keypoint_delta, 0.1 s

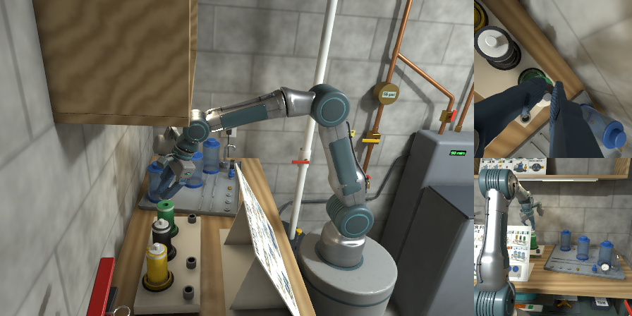R -195 536 864, -41 91 3, -56 -28 78, 12. Base. Camera 720, 3 42 91, 100 -7 0

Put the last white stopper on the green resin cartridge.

R501511500494498504500500497 B500500500
